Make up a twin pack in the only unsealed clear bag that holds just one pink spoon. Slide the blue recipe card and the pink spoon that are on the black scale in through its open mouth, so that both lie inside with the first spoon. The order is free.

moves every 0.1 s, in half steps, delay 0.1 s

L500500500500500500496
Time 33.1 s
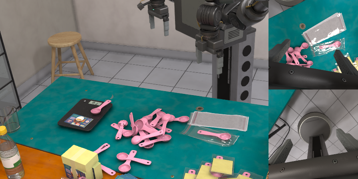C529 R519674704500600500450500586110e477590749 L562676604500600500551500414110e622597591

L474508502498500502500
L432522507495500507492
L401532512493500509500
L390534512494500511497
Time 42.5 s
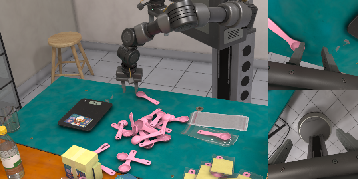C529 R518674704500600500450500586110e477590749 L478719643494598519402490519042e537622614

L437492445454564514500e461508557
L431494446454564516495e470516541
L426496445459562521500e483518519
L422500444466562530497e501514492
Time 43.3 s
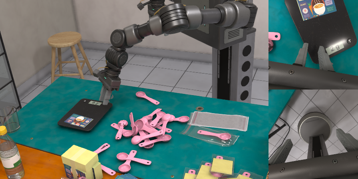C529 R519674704500600500450500586110e477590749 L448717622458590487458494590026e532629619

L413502451487562547500e528580447
L419504452489558544500
L431510459492548538500
L448520468494532525500
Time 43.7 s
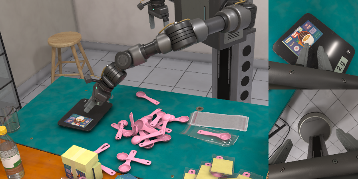C529 R519674704500600500450500586110e477590749 L430718612431572504502496600022e536643609

L464530479496516513500
L480528487499504506497
L491514495
hold
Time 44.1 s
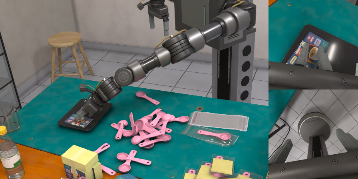C529 R518674704500600500450500586110e477590749 L422723607425565513517500599022e533656614

hold
hold
L500500500
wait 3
L500502500
L500504500
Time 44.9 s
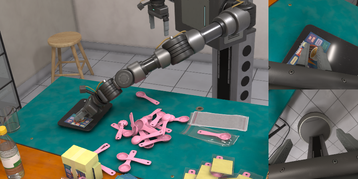C529 R519674704500600500450500586110e477590749 L422723607424564513517500599019e533657614

hold
L500502500
hold
hold
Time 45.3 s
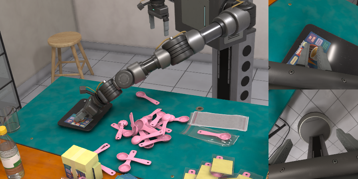C529 R519674704500600500450500586110e477590749 L422724607424564513517500599019e533658614

hold
hold
hold
L500502500
L500504500
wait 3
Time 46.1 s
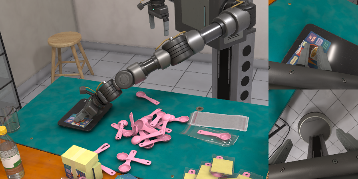C529 R519674704500600500450500586110e477590749 L421725607424564513517500599019e533658615

hold
L502502500
hold
hold
